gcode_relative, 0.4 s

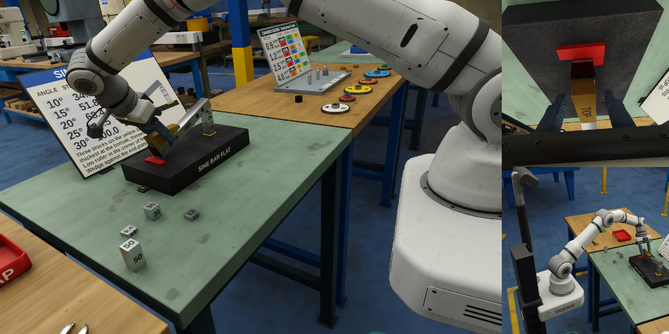R 720 9 110, -8 -57 -82, 99 -14 0, 52. Base. Camera 174 554 389, 43 -77 -47, -89 -44 -10

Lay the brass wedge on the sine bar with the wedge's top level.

G91 G1 X-8.6 Y13.4 Z55.2 A0.0 B0.0 C0.0 S79.9
